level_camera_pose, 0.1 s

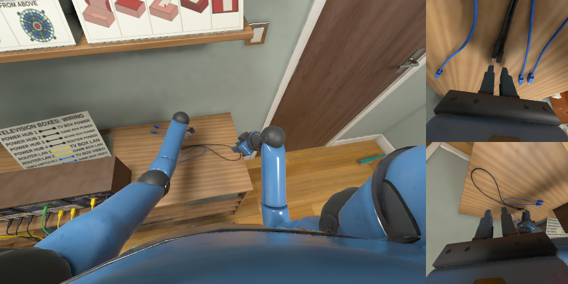R 104 650 376, -38 86 34, -65 1 -76, 22. L -223 798 451, -37 92 -13, 32 -1 -95, 16. Base. Camera 833, 0 85 53, 100 0 0
R526662344462586534435501424022 L444700363463592487532499405016 B500500500

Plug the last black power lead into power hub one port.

L443703362463592487532500405016
